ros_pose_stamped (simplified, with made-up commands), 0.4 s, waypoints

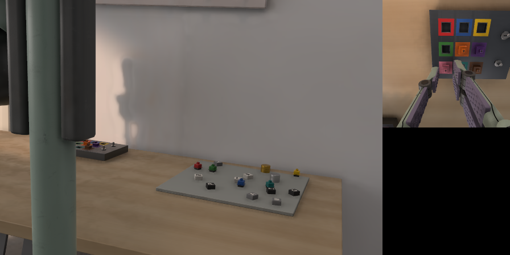R 776 299 778, 0 0 -100, -3 -100 0, 25. Base. Camera -241 -390 1027, 94 30 -18, 32 -95 6
pose: {position: {x: 0.7755, y: 0.2992, z: 0.7780}, orientation: {x: -1.000, y: 0.016, z: 0.002, w: 0.000}}
gripper: {position: 0.0249}
base: {forward: 0.0000, left: 0.0000, turn_left: 0.000}

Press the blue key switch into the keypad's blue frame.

pose: {position: {x: 0.7516, y: 0.1524, z: 0.7920}, orientation: {x: -1.000, y: 0.014, z: 0.001, w: -0.001}}
